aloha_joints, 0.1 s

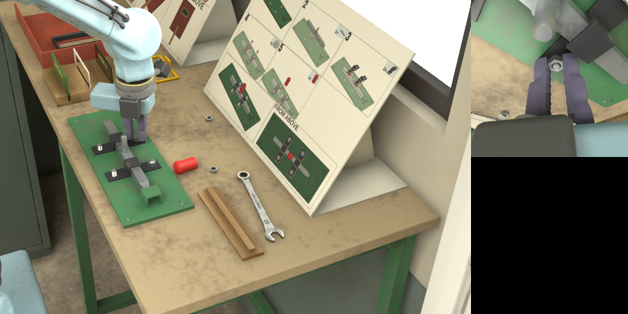R joints -66 25 -39 114 5 56 128, 417 255 947, 1 0 -100, -80 60 -1, 12. Torso joints 459. Camera 111 -741 1667, 36 72 -60, 90 -43 2
[-1.148, 0.429, -0.675, 1.984, 0.094, 0.978, 2.237, 0.17, 0.459]

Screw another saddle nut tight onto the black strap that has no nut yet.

[-1.181, 0.440, -0.721, 1.987, 0.118, 0.986, 2.374, 0.00, 0.459]
